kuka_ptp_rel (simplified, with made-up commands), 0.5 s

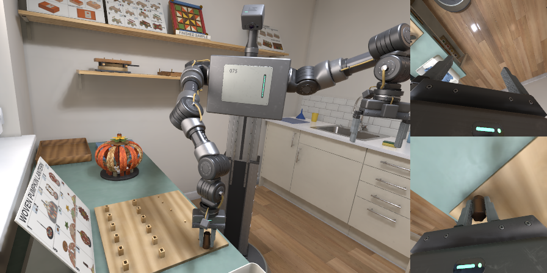R joints 69 -8 -126 47 -52 5 -44, 536 -41 29, 0 0 -100, 30 -95 0, 26. L joints 137 57 -132 117 -79 21 143, 432 430 443, 0 0 -100, 0 100 0, 110. Torso joints 880. Base. Camera 1223 94 598, -94 -23 -25, -25 96 7

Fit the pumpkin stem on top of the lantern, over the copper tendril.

R: PTP_REL {A1 8.27, A2 5.82, A3 5.30, A4 16.29, A5 -5.35, A6 -3.33, A7 4.98}
R: GRIP(0.0)
L: PTP_REL {A1 0.03, A2 0.00, A3 0.02, A4 0.09, A5 -0.01, A6 0.00, A7 0.09}
